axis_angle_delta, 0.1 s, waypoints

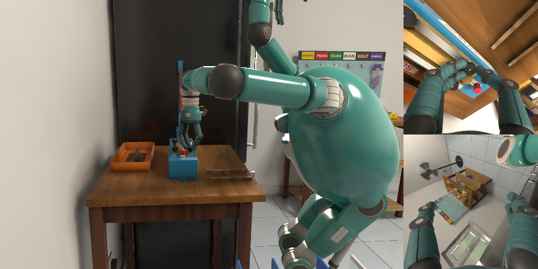R 119 -243 624, -49 -50 -71, 70 26 -66, 126, tips 0 -75 146, 12 74 147, -12 74 147. L 498 137 100, 0 1 -100, -80 60 0, 14, tips 0 17 145, 12 -15 147, -12 -15 146. Base. Camera 307 1211 381, 13 -97 -21, -99 -14 1

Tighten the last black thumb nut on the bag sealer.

right position: 0.0 0.0 0.0; thumb: 0.0 0.0 0.0
left position: 0.0 -0.1 0.0; rotation: 0.00 0.01 -1.00 15.3; gripper: 1.2; thumb: 0.0 0.1 0.0; index: 0.0 -0.1 0.0; middle: 0.0 -0.1 0.0
base: 0.0 0.0 0.0
